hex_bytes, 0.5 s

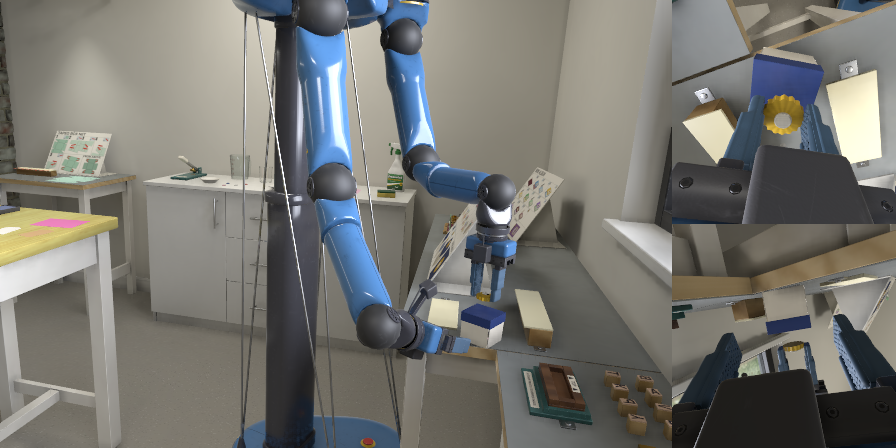R 230 441 959, 65 37 67, -71 0 70, 88. L 342 385 1073, 0 100 0, -72 0 69, 36. Base. Camera 1318, 1 22 98, 100 -4 0

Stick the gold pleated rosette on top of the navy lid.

8008008008008008001168067F38C9800800800A2C800800800
